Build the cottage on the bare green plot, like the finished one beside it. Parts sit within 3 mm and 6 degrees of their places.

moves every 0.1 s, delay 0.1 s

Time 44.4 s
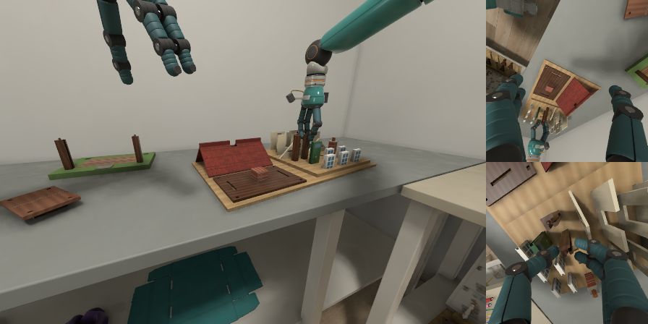C517 R552519387499600499492501600021t500481645i512519647m488518646e590437327 L465484316514597521417500556126t500575645i512426647m488426647e415428241 E454518

Rt500505500i500494500
Rt500505500i500494500m500495500
Rt500505500i500494500m500495500
Rt500501500i500499500m500495500
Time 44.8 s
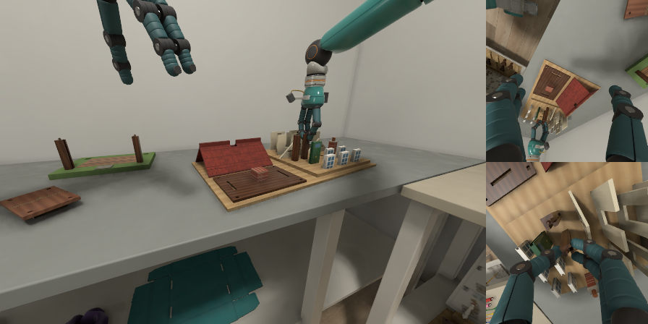C517 R553519387499600499492501600010t500486646i512513648m488512647e590437326 L465484316514597521417500556126t500575645i512426647m488426647e415428241 E454518

Rm500495500
Rt500499499m500495500
Ri500499499m500495500
Rt500503499i500496499m500499500
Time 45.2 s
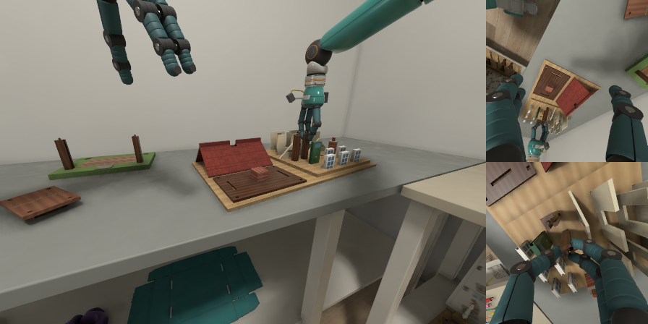C517 R553519387499600499492501600009t500485646i512514647m488507647e590437326 L465484316514597521417500556126t500575645i512426647m488426647e415428241 E454518

Rt500507498i500494498m500498498
Rt500508498
Rt500506498i500494498
hold
